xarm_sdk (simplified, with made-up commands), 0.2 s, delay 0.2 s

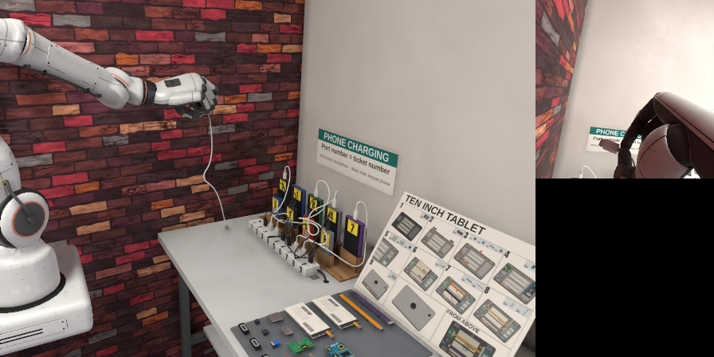R 591 245 441, 68 29 -67, 73 -34 60, 0, tips 24 57 156, 26 75 157, 9 64 89, -14 60 80, -31 59 72. Base. Camera 134 -944 662, 46 83 -32, 88 -48 3
arm.set_servo_cartesian([590.5, 244.9, 440.9, 138.4, -26.3, 86.2])
arm.set_gripper_position(0)
arm.move_thumb(23.7, 56.7, 155.5)
arm.move_index(26.3, 75.4, 157.1)
arm.move_middle(9.3, 63.9, 89.3)
arm.move_ring(-14.1, 60.5, 79.8)
arm.move_little(-30.9, 59.0, 72.4)
base.move(0.0, 0.0, 0.0)

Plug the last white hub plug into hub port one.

arm.set_servo_cartesian([599.0, 253.3, 485.1, 125.4, -2.9, 98.1])
arm.move_thumb(26.0, 69.2, 148.6)
arm.move_index(28.8, 64.0, 150.3)
arm.move_middle(9.2, 63.3, 89.6)
arm.move_ring(-14.3, 60.8, 79.7)
arm.move_little(-30.2, 58.7, 73.1)
